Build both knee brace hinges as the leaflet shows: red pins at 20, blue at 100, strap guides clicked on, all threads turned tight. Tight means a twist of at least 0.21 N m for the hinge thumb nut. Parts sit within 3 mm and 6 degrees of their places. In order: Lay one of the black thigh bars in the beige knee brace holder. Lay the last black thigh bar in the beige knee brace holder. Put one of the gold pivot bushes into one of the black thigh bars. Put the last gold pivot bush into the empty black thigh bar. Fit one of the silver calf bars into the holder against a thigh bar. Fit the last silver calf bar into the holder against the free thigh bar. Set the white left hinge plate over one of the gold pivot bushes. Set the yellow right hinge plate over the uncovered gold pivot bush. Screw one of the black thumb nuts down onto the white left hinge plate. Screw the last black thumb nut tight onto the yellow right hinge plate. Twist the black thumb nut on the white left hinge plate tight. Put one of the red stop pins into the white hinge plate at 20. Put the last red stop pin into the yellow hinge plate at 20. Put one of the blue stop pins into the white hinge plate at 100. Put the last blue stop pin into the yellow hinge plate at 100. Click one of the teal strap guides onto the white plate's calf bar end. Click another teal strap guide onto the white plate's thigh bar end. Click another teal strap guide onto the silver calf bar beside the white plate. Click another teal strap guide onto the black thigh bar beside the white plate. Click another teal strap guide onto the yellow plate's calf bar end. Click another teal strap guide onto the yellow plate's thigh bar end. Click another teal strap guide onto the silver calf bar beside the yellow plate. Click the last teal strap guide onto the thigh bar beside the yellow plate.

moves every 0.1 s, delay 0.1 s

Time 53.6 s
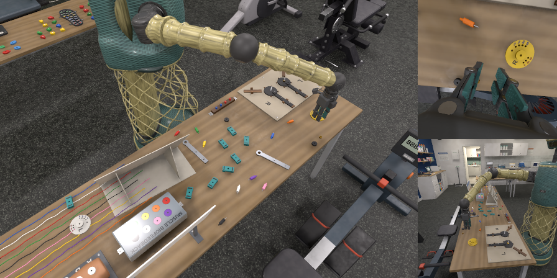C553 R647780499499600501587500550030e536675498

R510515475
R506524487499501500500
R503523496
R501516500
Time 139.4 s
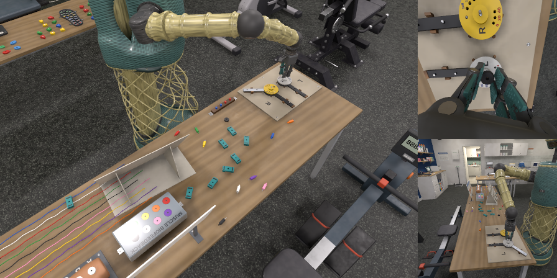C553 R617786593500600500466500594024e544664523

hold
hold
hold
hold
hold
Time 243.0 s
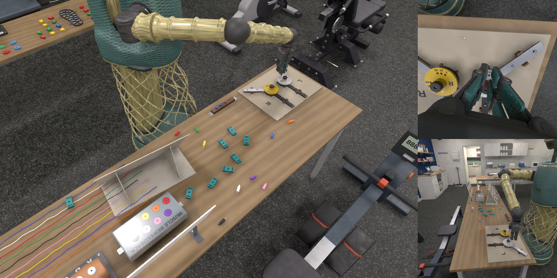C553 R613787602500600500589500545010e531677531

R499502500
hold
hold
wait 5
R499503501
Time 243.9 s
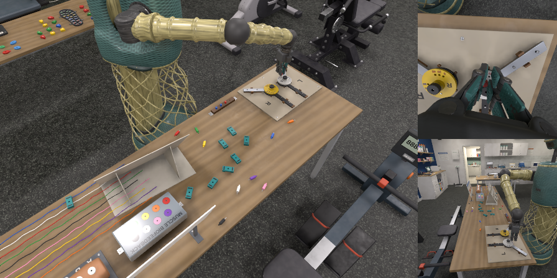C553 R613788602500600500589500545010e531677532

R499506501e500507498
R499507500e500507498
R499506499
R500505500
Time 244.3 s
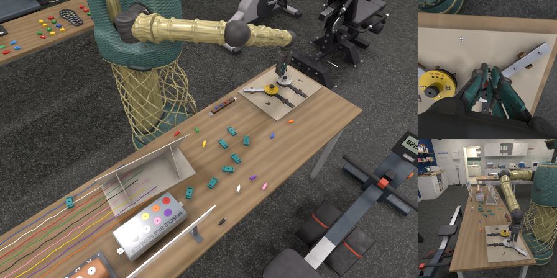C553 R612791602500600500589500545010e531680531

R500506501501499500500
R500507500
R500508500500500500500
hold
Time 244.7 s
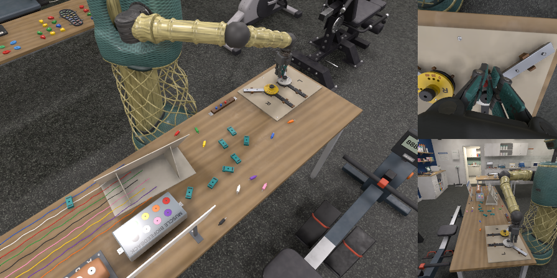C553 R612794602500600500589500546010e531681531

hold
hold
hold
R500501500500500500510
R500501500500500500509
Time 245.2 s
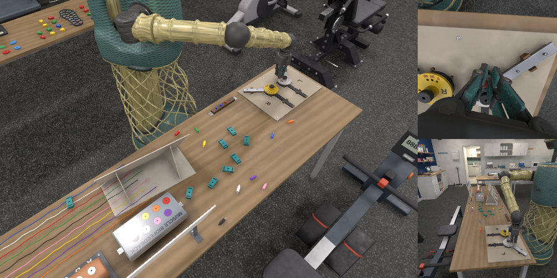C553 R612794602500600500589500546010e532682532

hold
hold
hold
hold
R499500500500500500481
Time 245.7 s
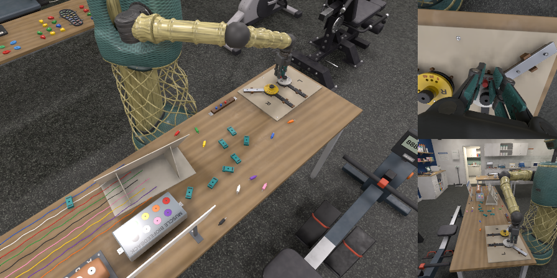C553 R612795602500600500589500546019e532682532

hold
R500499500
hold
hold
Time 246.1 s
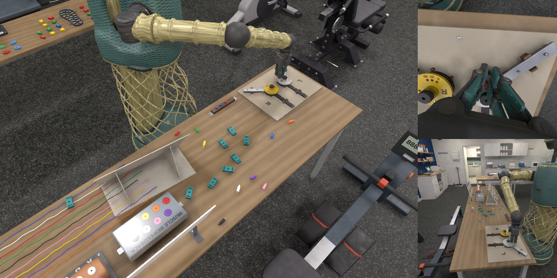C553 R612795602500600500589500546010e532682532

R500498500
hold
R499500500
R499502500500500500510
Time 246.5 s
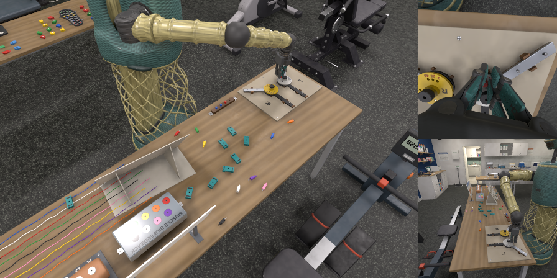C553 R612794602500600500589500546010e532681532

R500501500500500500509
hold
R500500500
hold
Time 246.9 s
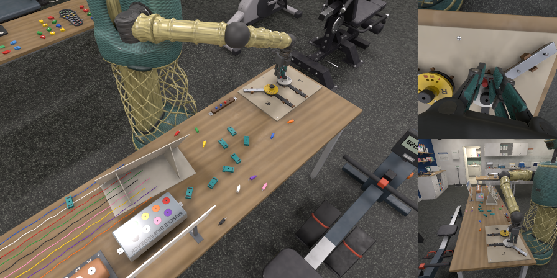C553 R612795602500600500589500546019e532682532

hold
hold
R500500500500500500480
hold
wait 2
